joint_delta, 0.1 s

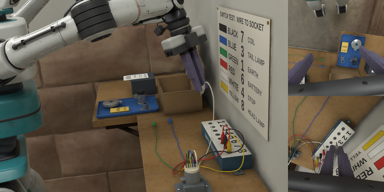R joints 114 39 -110 78 -88 86 -68, 594 -312 186, 21 -20 -96, 95 27 16, 11. L joints 127 16 -83 91 -52 105 -97, 342 26 351, 0 0 -100, 0 100 0, 128. Torso joints 360. Camera 135 -1183 507, 29 90 -33, 94 -34 -10

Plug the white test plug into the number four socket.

R511502467535434511489489 L500500500501500500500500
